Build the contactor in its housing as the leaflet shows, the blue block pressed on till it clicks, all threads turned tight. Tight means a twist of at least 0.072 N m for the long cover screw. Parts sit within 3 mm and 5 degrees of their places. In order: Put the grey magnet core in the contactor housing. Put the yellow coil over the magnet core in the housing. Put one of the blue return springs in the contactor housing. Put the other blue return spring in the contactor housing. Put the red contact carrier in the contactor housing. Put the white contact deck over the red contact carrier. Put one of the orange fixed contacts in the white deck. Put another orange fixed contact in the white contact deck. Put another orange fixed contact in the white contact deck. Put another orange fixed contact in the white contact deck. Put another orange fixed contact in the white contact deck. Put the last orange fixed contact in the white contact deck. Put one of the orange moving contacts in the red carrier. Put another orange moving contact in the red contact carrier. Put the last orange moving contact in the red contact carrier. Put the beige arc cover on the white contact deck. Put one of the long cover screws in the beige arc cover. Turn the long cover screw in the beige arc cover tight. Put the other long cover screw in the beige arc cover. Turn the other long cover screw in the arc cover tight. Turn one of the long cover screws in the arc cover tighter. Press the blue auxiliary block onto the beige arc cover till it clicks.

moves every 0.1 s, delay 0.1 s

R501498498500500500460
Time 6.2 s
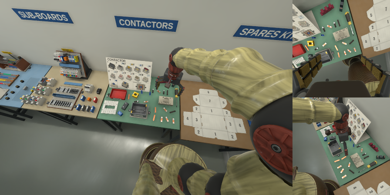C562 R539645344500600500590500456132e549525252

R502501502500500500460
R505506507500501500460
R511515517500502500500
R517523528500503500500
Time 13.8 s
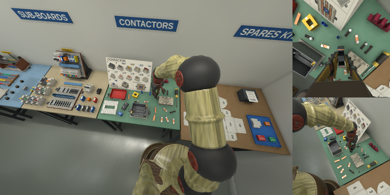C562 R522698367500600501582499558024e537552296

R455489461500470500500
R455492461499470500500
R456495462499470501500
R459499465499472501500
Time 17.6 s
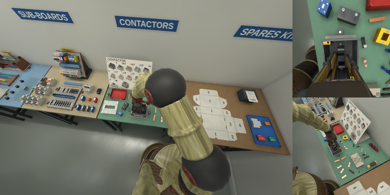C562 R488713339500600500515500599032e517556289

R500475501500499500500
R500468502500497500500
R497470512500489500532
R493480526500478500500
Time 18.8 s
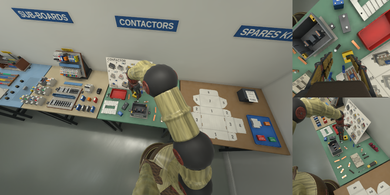C562 R479704373500600499423501564064e515565301

R495515521501480501500
R498512509501490500500
R500507501502497500500
R500502498
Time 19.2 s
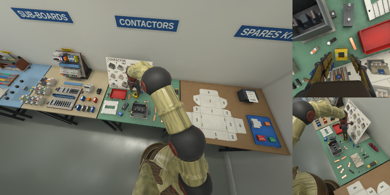C562 R477710381500600499410501544064e513574307

hold
hold
hold
hold
hold
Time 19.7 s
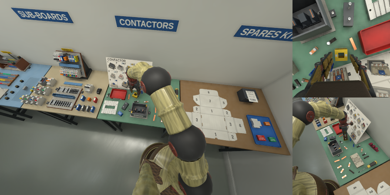C562 R477711381500600500410500544064e513574308

hold
R501505499
R501512499
R501516499
R500512499500500500483
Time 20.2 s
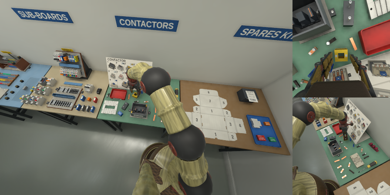C562 R477714381500600500410500544064e512576309

R500506498
hold
hold
hold
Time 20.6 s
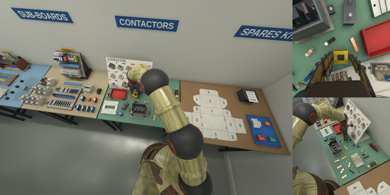C562 R477717381500600500410500544062e512578309

hold
R501497499
R501491498501501500495
R501483496501503500500
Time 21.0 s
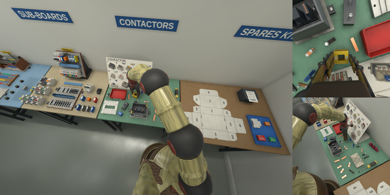C562 R477717381500600500410500544052e512578309

R503470488500510500500
R506462477500518500500
R509459467500526500500
R510461460500532500500
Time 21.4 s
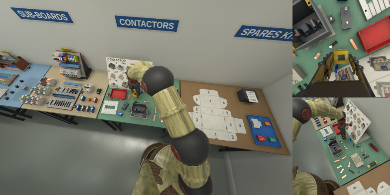C562 R479706375500600501419499559052e514570304

R511468457499536500500
R512476455499538500500
R512486454498539500500
R512492455499538500500
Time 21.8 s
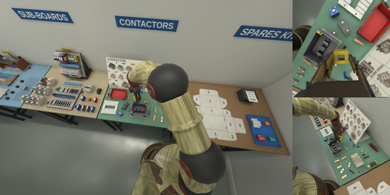C562 R483695359499600502457498590052e518555292

R511498456499536499500
R510502460499533500500
R508510469499525500500
R506516480499517500500
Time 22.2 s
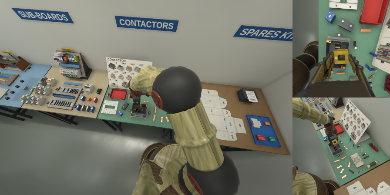C562 R486695344500600501499499600052e521548282

R503517490
R501512496500503500500
R500505498
hold
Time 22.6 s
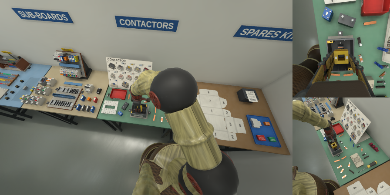C562 R487702339500600500515500599052e520550283

hold
hold
hold
hold
hold
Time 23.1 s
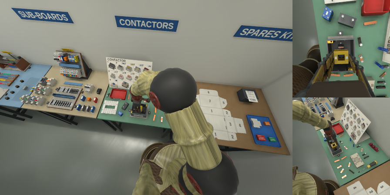C562 R487703339500600500515500599052e520550283

hold
R501499499
R501500498
R501502498
R500502499
R500502499
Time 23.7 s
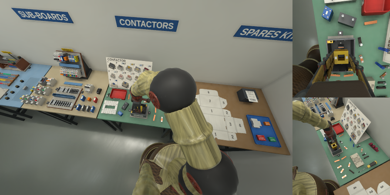C562 R487703339500600500515500599052e519551284

R500501499
R501500498
hold
hold
